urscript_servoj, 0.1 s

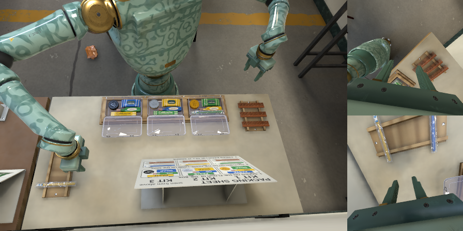R joints 46 92 -59 107 106 -81 -20, 363 -514 105, 7 -3 -100, -87 49 -8, 36. L joints 60 63 -60 123 114 -117 4, 389 288 133, 0 -1 -100, 100 0 0, 60. Torso joints 355. Base. Camera 675 -378 883, -35 29 -89, 54 84 6
servoj([0.8066, 1.6091, -1.0271, 1.8711, 1.8480, -1.4138, -0.3526]) # right
rq_move(172) # right
servoj([1.0440, 1.0988, -1.0471, 2.1416, 1.9968, -2.0424, 0.0657]) # left
rq_move(117) # left
set_torso([0.355])
set_base([0.000, 0.000, 0.0000])

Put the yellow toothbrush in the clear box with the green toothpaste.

servoj([0.7877, 1.6141, -1.0350, 1.6776, 1.9310, -1.3854, -0.5791]) # right
servoj([1.0447, 1.0984, -1.0477, 2.1418, 1.9972, -2.0436, 0.0670]) # left
set_base([0.000, 0.000, 0.0001])
